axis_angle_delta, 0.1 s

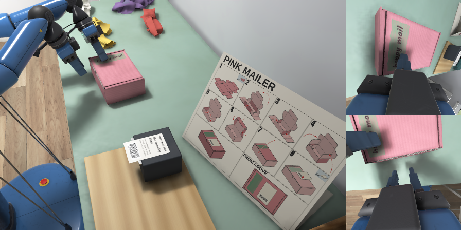R 388 52 103, 34 0 -94, 0 -100 0, 32. L 487 111 93, 26 -49 -84, -1 -87 50, 0. Base. Camera 316 -913 713, 30 67 -68, 91 -42 0

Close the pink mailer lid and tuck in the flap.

right position: 0.1 0.0 0.0
left position: 0.0 0.0 -0.7; rotation: 0.84 0.53 0.06 0.1
base: 0.0 0.0 0.0
